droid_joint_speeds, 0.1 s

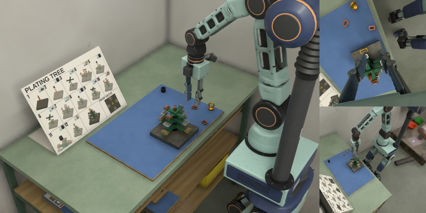R joints 2 9 -10 126 3 44 85, 385 -69 176, 0 0 -100, -99 15 0, 38. Torso joints 378. Base. Camera -315 1052 1156, 48 -62 -61, -79 -61 0

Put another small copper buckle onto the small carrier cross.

[0.34, 0.34, -0.14, 0.15, 0.23, -0.46, -0.38, 0.72, 0.000, 0.000, 0.000, 0.00]
